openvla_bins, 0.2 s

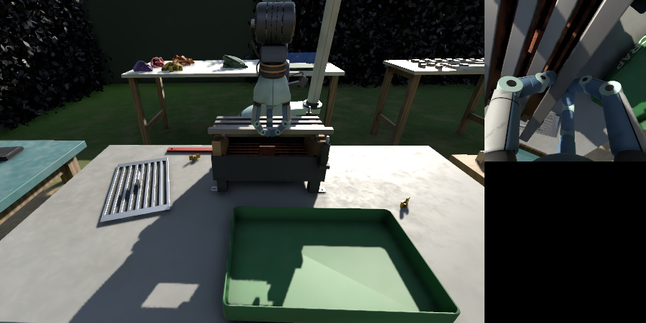R 73 -80 653, 3 78 62, -4 62 -78, 12, tips 0 -21 145, 5 9 141, -6 9 141. Base. Camera 451, -2 -87 -50

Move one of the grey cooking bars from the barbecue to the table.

128 128 128 128 128 128 0 128 128 128 128 128 128 128 128 128 128 128 128
